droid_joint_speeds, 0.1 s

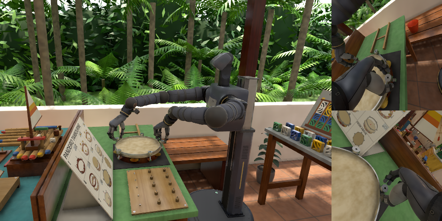R joints 84 5 -83 52 68 -56 21, 713 37 71, 0 0 -100, 88 47 0, 33, tips 15 23 124, 24 71 125, 6 71 125, -10 40 63, -22 39 57. L joints 100 52 -107 125 75 -44 24, 447 96 70, 0 1 -100, -57 82 1, 34, tips 15 -23 124, 24 -71 125, 7 -72 126, -10 -39 64, -22 -40 58. Torso joints 603. Base. Camera 652 1300 581, -17 -95 -26, -99 17 4

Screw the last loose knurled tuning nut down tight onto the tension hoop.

[-0.07, -0.09, 0.32, -0.41, 0.62, -0.06, -1.55, 0.66, 0.000, 0.000, 0.000, 0.000, 0.000, 0.000, 0.000, 0.000, 0.000, 0.000, 0.000, 0.010, 0.000, -0.001, 0.010, -0.17, -0.16, 0.18, 0.38, -1.11, -0.94, 2.16, 0.65, 0.000, 0.000, 0.000, 0.000, 0.000, 0.000, 0.000, 0.000, 0.000, 0.001, -0.010, 0.005, 0.000, 0.000, 0.000, 0.000, 0.000, 0.000, 0.00]
